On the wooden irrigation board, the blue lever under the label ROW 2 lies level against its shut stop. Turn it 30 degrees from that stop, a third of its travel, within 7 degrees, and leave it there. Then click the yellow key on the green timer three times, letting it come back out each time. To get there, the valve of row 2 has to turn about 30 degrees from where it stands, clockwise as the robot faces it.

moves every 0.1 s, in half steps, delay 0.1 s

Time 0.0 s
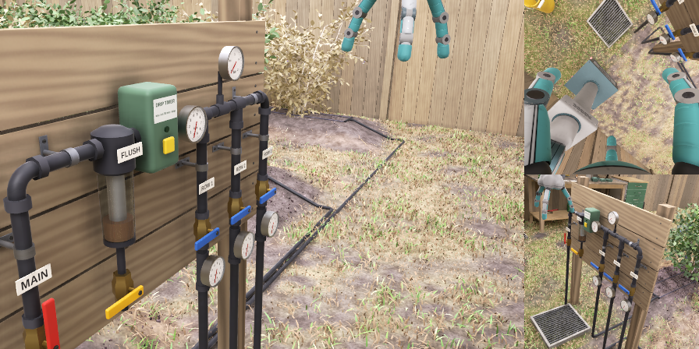C519 R564520489497600498514502599184t500394679i591553679m409553679e667453455

hold
Rt500509504i496498502m504498502
Rt500545512i479490509m521488509
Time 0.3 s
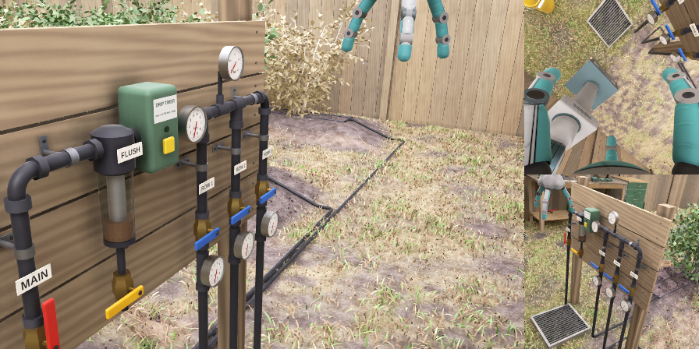C519 R564520489497600498514502599184t500397680i591552679m409552679e667453455

Rt500584508i454478512m544474512
Rt500608486i442472509m555467509
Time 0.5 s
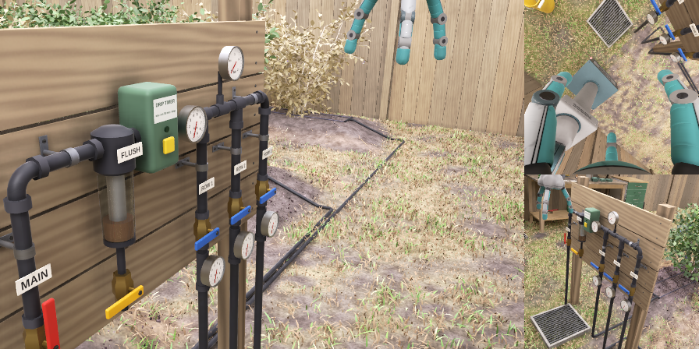C519 R564520489497600498514502599101t500461691i560538690m438535690e667453455

Rt500590470i450475502m548471502
Rt500550475m529483498
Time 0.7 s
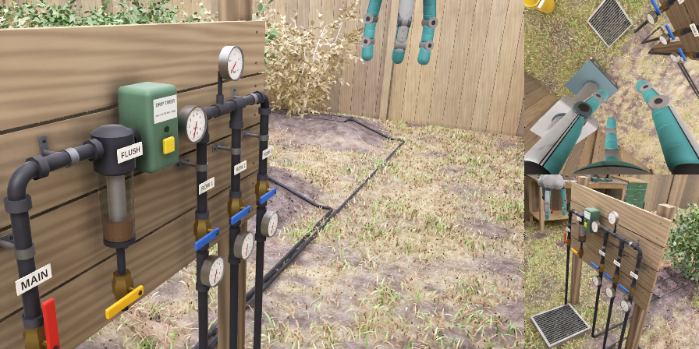C519 R564520489497600498514502599043t500522669i529522691m469517691e667453455

Ri489494498m510494498
Rt500505496i497498498m503499498
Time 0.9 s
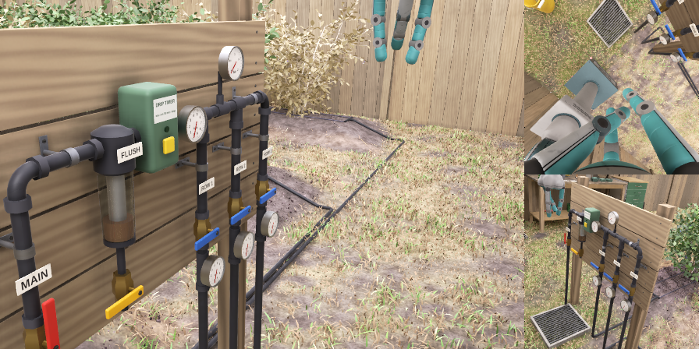C519 R564520489497600498514502599039t500530663i522519690m475514690e667453455

Rt500493505i496496490m505498490
Rt500484510i493492469m506497470
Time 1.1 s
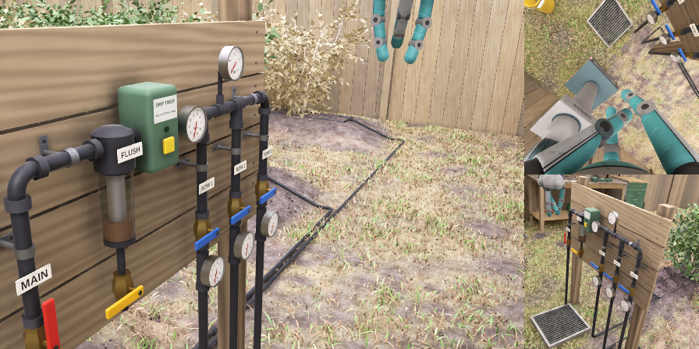C519 R564520489497600498514502599028t500526666i517515683m481511683e667453455

Rt500476514i502496451m500501451
Rt500481509i509501459m494504459
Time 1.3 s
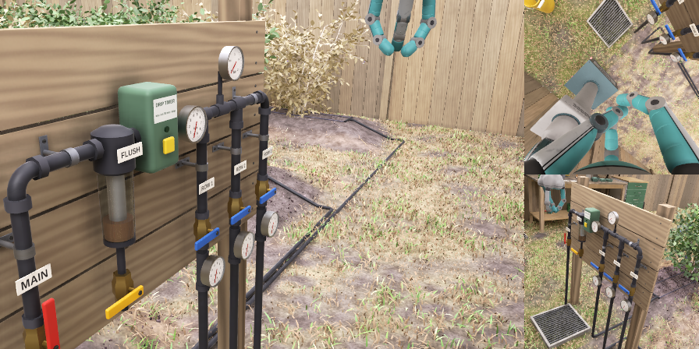C519 R564520489497600498514502599017t500514673i518510650m482510649e667453455

Ri507505475m493505474
Rt500493502i504503490m496503490
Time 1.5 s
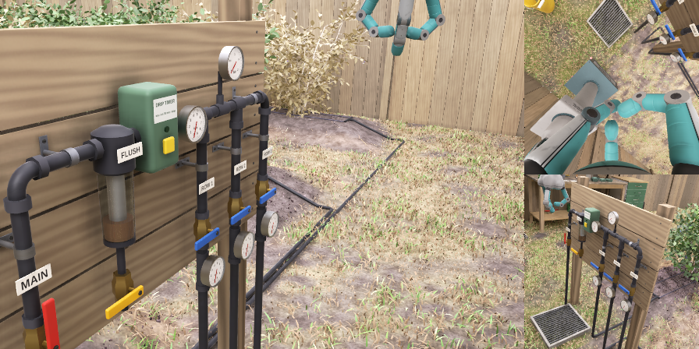C519 R564520489497600498514502599017t500505677i522512637m478512636e667453455

Rt500495502i503502496m497502496
Ri502501497
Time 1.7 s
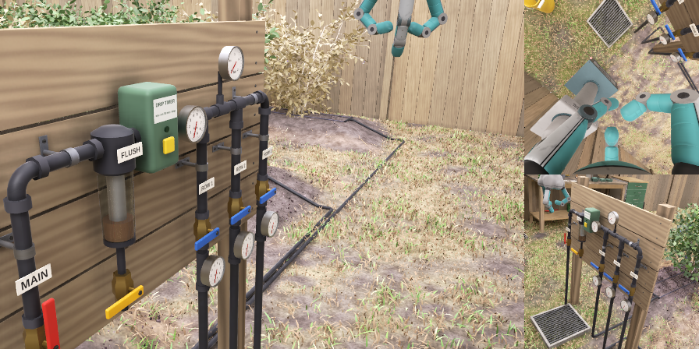C519 R564520489497600498514502599018t500502678i524514633m476514632e667453455

R494510505498496504500i502501499
R486528512499490511500
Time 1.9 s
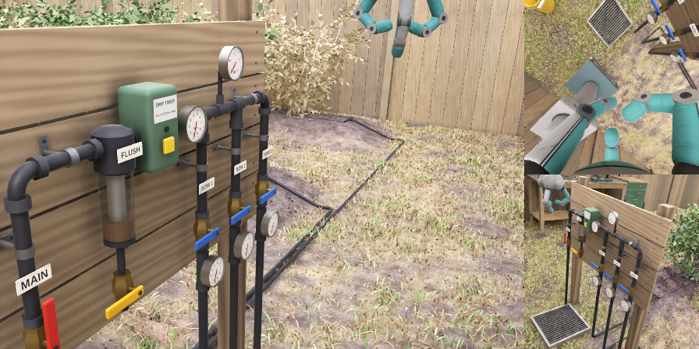C519 R564520490496600498513503599019t500501679i524514632m476514632e667453455

R476548518500484518500t500499500
R470564523501480523500
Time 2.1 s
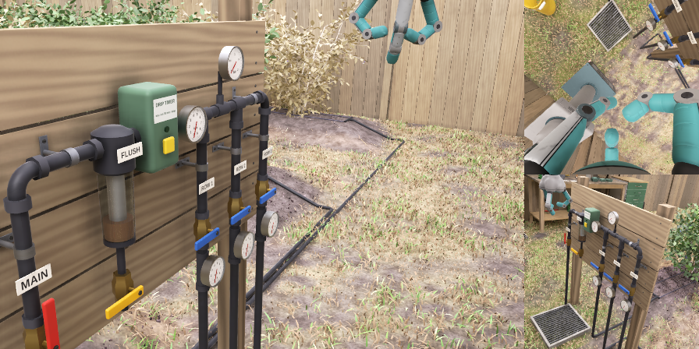C519 R561526492490599497507504600019t500500679i525515632m475514632e668454455

R466574528502478524500
R465574530505476527500
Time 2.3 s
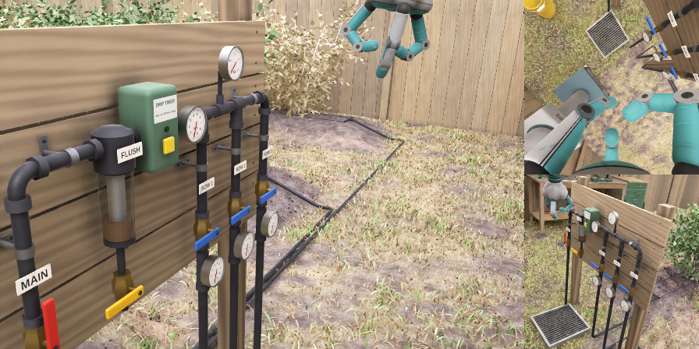C519 R557534495481598496498503600019t500500679i525515632m475514632e667454455

R464578528509476526500
R465580527514478525500
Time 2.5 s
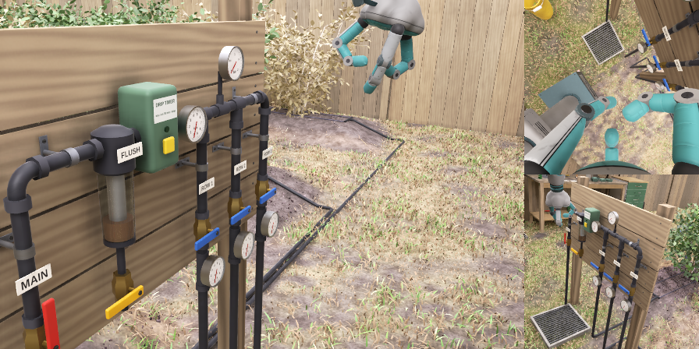C519 R551545499470595497486498599019t500500679i525515632m475514632e667455455

R464580525515478524500
R462580527518478524500
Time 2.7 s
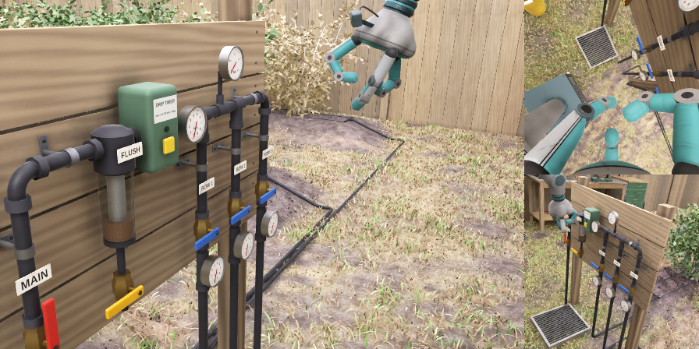C519 R547553502462593500478491597019t500500679i525515632m475514632e665456455

R462584527521478522500
R464582525522478520500
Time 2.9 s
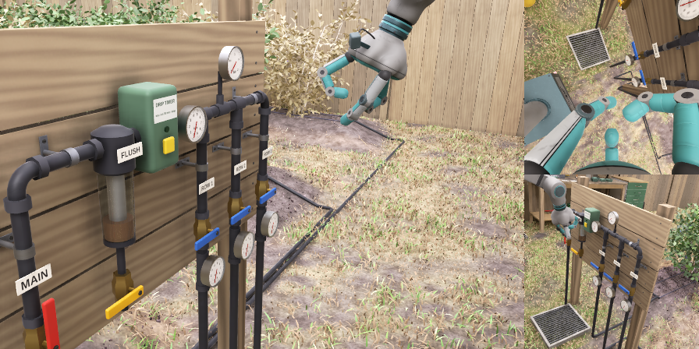C519 R543560504457590503473484595019t500500679i525515632m475514632e662457456

R464582525524480519500
R464584525527480519500
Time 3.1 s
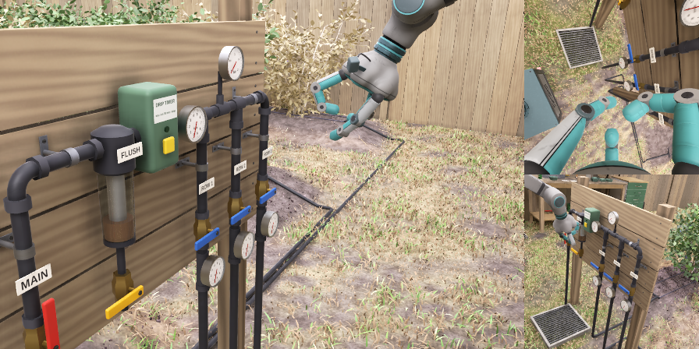C519 R538572508449586508465471589019t500500679i525515632m475514632e657458458

R464584525528482518500
R462584527529482515500
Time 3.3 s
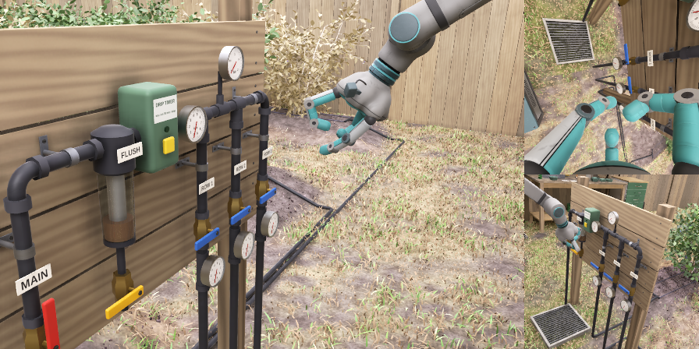C519 R535579510445583512462463585019t500500679i525515632m475514632e651460460

R461584525529482515500
R461586525530484514500
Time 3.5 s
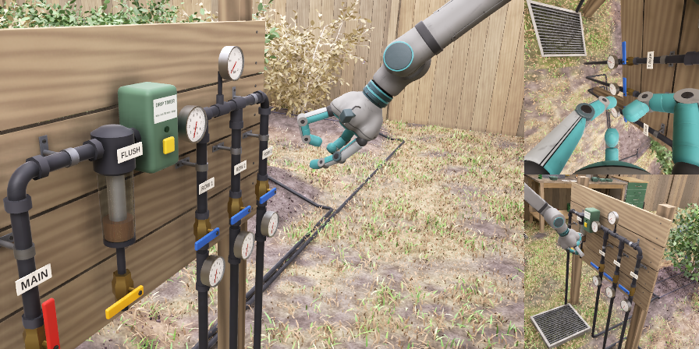C519 R530588513440578516458452577019t500500679i525515632m475514632e644464462

R460586527530484511500e427550520
R460586527530484511500
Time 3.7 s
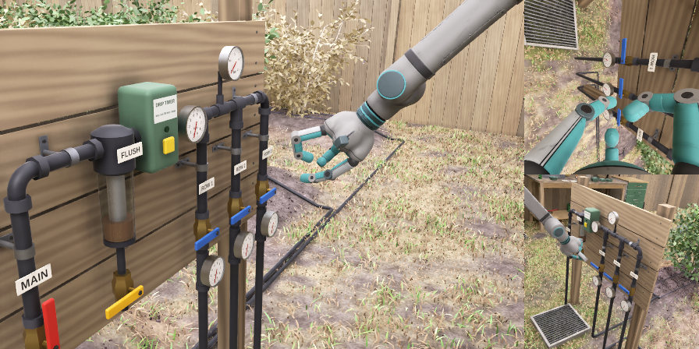C519 R526597516436574521456442569019t500500679i525515632m475514632e636469464

R458588528532484510500
R456590529533484508500
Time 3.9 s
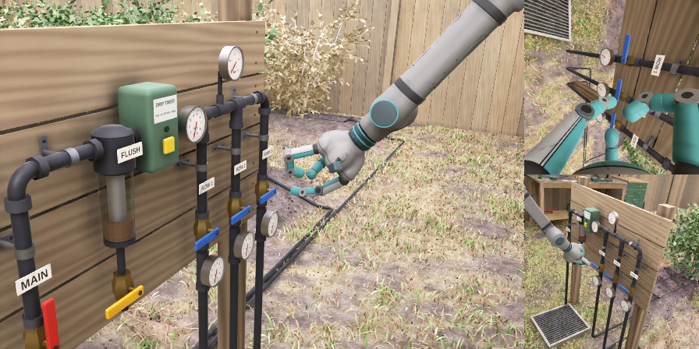C519 R519609521431568526453431556019t500500679i525515632m475514632e626475467

R455590530533484508500
R454590529531484508500
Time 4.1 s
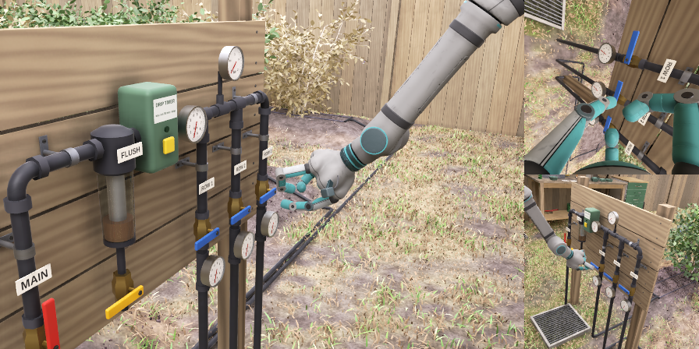C519 R514619524428563530452424544019t500500679i525515632m475514632e617484470

R454588529529484507500
R455588530528486505500
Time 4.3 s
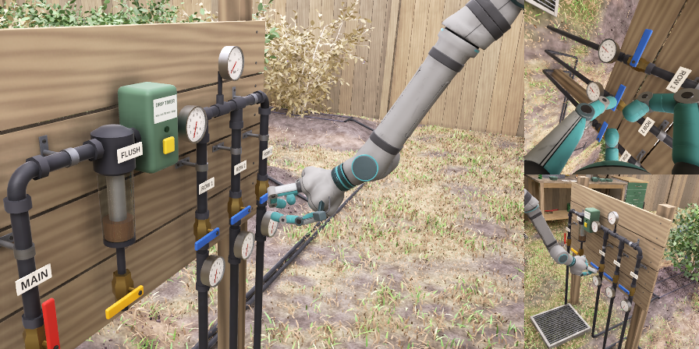C519 R510626527426559531451420535019t500500679i525515632m475514632e609494473

R460572527522488505500
R472552516515490503500
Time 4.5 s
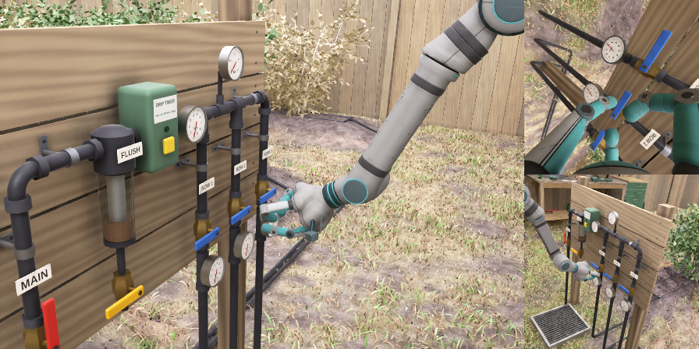C519 R505636531423555533451416524019t500500679i525515632m475514632e603503475

R484530509510494502500
R494512505
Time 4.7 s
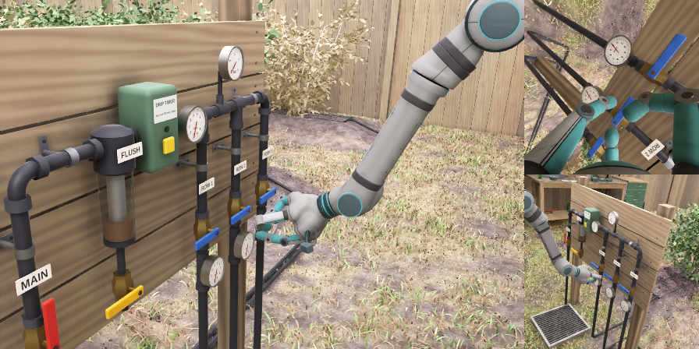C519 R504638531422554533451416521019t500500679i525515632m475514632e601507476

hold
hold
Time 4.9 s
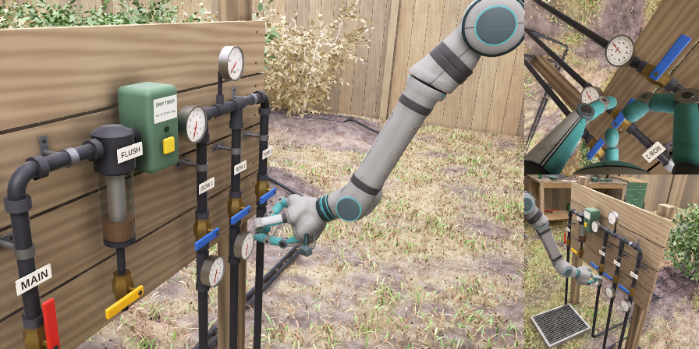C519 R503638532422553533451415521019t500500679i525515632m475514632e601508477

R497500500
R482500507
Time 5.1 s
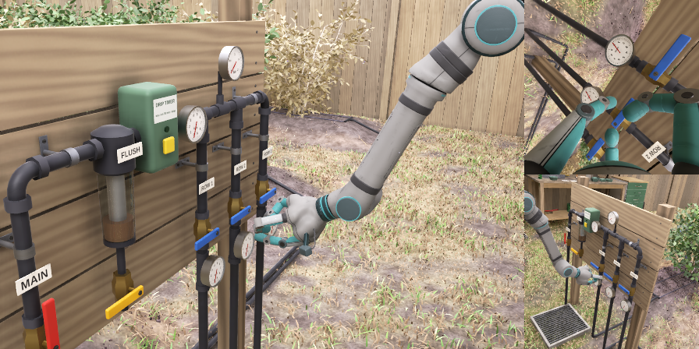C519 R503638532422553533451415521019t500500679i525515632m475514632e600508476

R465500517
R448500526
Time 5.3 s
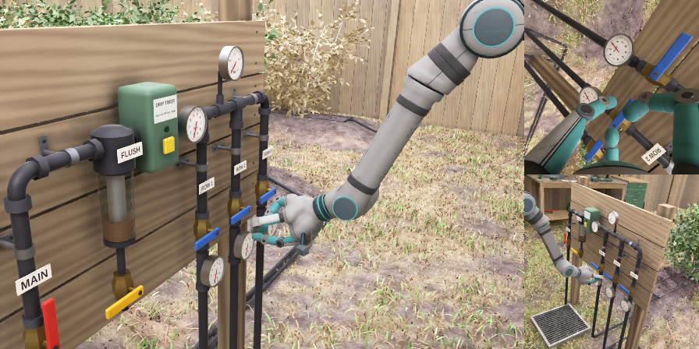C519 R499638534422553533451415521019t500500679i525515632m475514632e599509477

R440498528
R447492524
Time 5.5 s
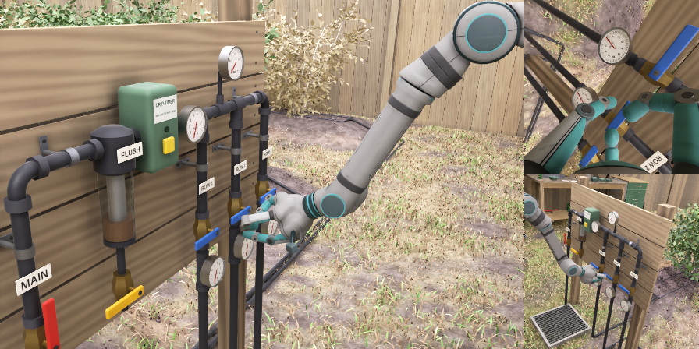C519 R491638537422553533451415521019t500500679i525515632m475514632e597512479

R460484515
R478480505
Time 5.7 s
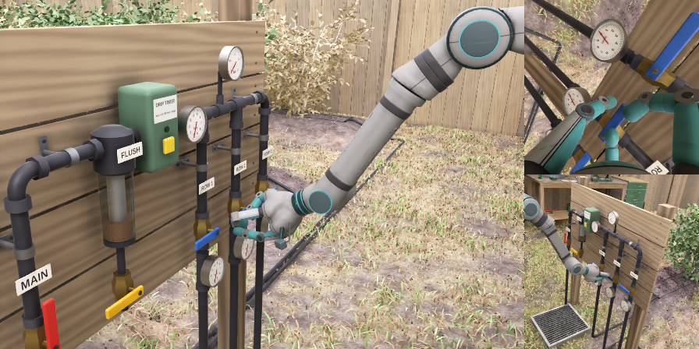C519 R487636539422553533451415521019t500500679i525515632m475514632e596513479

R492480496
R497482497
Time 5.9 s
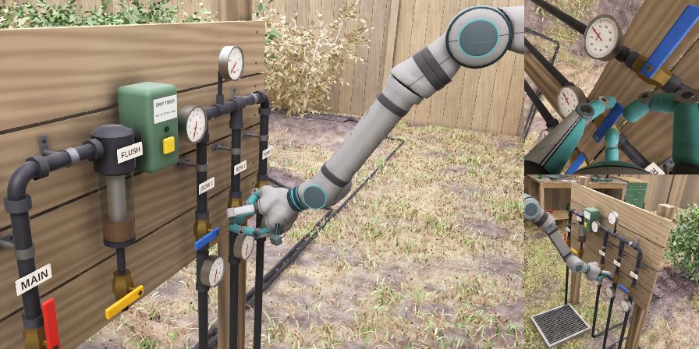C519 R487635538422554533451416521021t500497680i525515632m475514632e596512479

R497480497t500503499
R499480498t500506497
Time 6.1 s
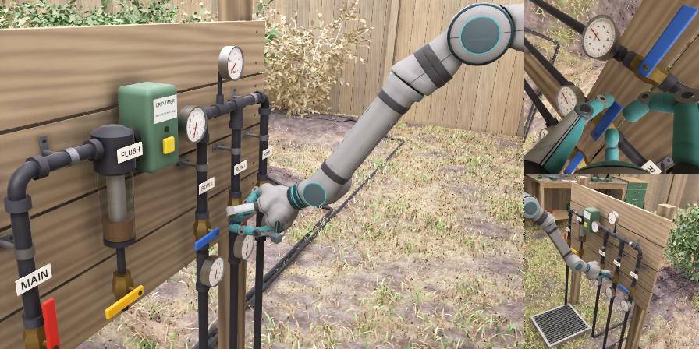C519 R487633538422554533450416521024t500492683i525515632m475514632e596511479

R497480500
R497478500t500511495
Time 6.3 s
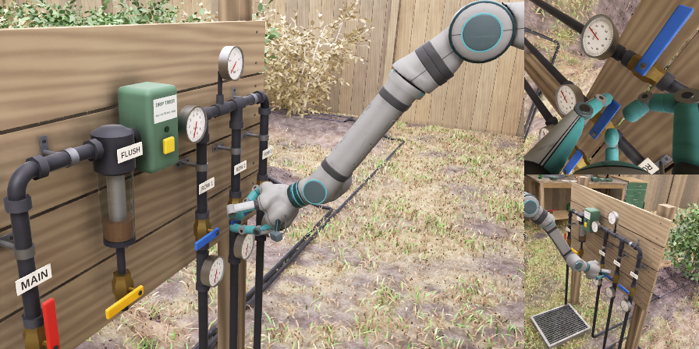C519 R487633538423554533450416521025t500490684i525515632m475514632e596510478

R497476500t500512494
R497474500
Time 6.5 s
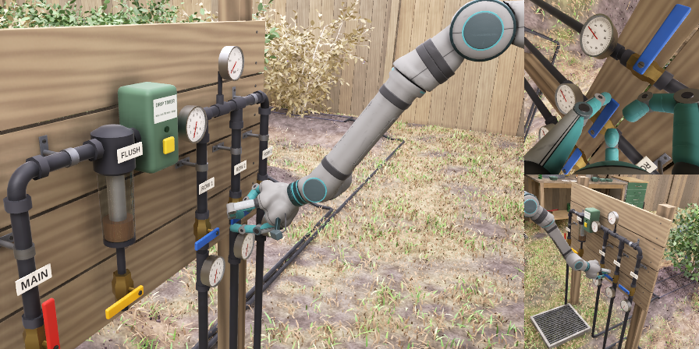C519 R487632538423554533450416521027t500487685i525515632m475514632e597510478

R496474501t500517491
R497474503t500519490
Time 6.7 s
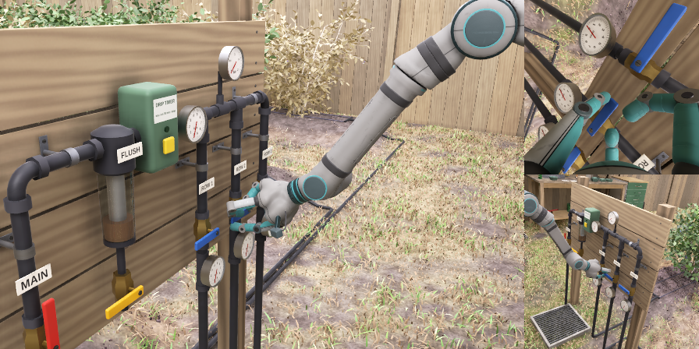C519 R487630538423554533450416521027t500488685i525515632m475514632e597509478

R498474501t500520489
R500476503
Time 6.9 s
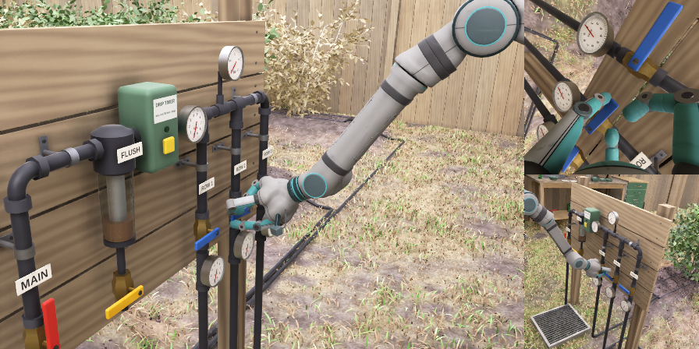C519 R487629538422554533450416521026t500489684i525515632m475514632e598508478

R500480503t500520489
R500482503t500521488
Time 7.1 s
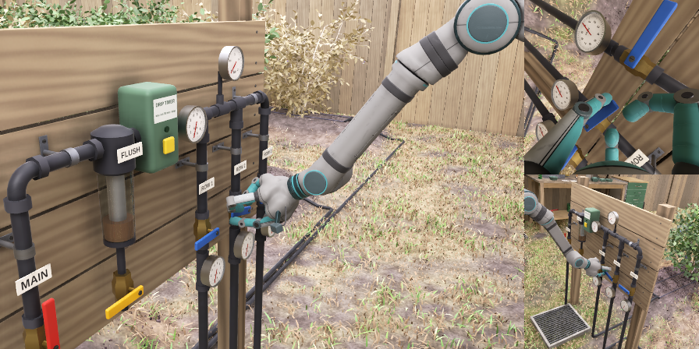C519 R487628538422554533450416521025t500491683i525515632m475514632e598507478

R501482504t500522487
Rt500522486
